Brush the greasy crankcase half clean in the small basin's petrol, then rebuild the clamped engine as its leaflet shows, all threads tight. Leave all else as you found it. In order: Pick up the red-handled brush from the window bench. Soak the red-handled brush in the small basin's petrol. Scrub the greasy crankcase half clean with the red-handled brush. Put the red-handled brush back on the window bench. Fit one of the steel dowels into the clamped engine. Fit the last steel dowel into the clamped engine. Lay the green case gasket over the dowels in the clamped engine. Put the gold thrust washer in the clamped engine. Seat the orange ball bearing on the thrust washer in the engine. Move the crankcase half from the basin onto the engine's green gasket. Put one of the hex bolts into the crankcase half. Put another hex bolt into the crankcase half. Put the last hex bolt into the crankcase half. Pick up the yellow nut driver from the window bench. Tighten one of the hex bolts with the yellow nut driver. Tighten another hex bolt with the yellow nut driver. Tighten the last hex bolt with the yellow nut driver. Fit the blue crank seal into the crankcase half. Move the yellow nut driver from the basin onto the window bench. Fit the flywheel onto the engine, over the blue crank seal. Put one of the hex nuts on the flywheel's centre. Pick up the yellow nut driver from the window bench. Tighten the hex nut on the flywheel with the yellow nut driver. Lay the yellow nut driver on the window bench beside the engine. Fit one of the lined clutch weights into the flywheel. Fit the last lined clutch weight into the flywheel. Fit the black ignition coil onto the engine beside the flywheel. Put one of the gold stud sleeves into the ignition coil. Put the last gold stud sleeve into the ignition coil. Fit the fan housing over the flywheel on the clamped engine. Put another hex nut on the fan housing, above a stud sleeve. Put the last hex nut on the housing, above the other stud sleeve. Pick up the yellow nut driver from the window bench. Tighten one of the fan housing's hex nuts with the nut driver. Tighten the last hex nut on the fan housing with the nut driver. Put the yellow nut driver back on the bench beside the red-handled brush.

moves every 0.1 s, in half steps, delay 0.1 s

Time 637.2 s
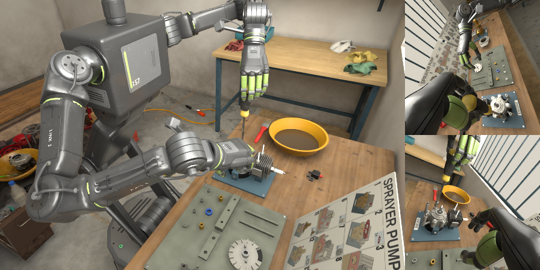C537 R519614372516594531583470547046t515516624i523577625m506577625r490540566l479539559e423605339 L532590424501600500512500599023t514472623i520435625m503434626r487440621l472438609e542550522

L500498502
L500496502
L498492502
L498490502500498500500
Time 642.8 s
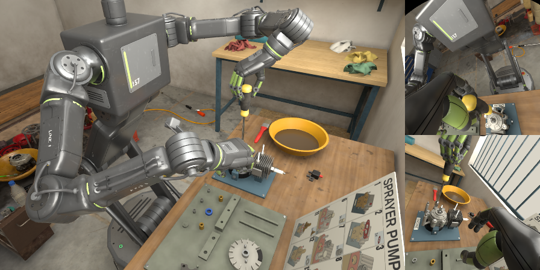C537 R519614372516594531583470547046t515516624i523577625m506577625r490540566l479539559e423605339 L533591425500600500599500488023t514473623i520435625m504434626r487440621l472438609e545558490

hold
L502496504
L500488502e498490498
L498482502e498486498
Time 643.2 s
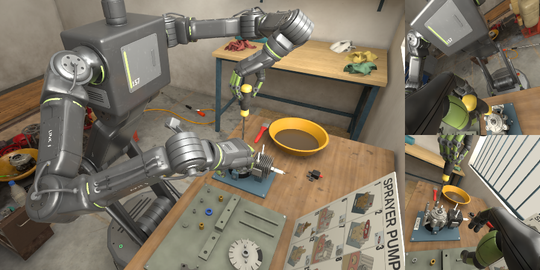C537 R519614372516594531583470547046t515516624i523577625m506577625r490540566l479539559e423605339 L533591425500600500598500483023t514473624i520435625m504434626r487440621l472438609e544558488

L498480502e496486498
Le498496496
L498494504
L500496504
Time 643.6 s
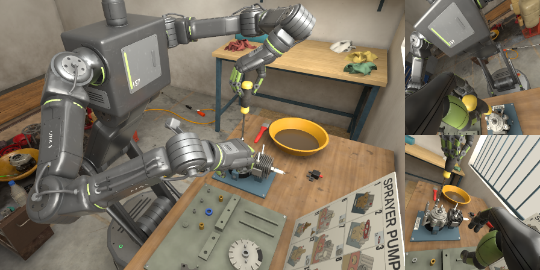C537 R519614372516594531583470547046t515516624i523577625m506577625r490540566l479539559e423605339 L533588425500600500599500483023t514473624i520435625m504434626r487440621l472438609e544556488

hold
hold
hold
L498496502498478500500
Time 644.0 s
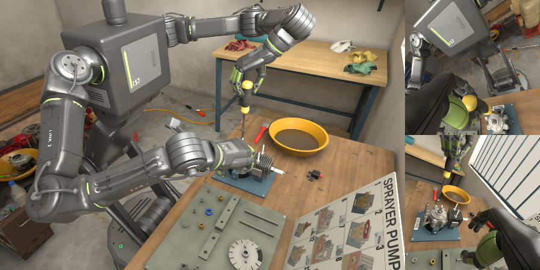C537 R520614372516594531583470547046t515516624i523577625m506577625r490540566l479539559e423605339 L533588425500600500599500483023t514473624i520435625m504434626r487440621l472438609e544556488

L498496502498454500500
L498496504500442500500e507500549
L498496504500438500500
L498496502498438502500
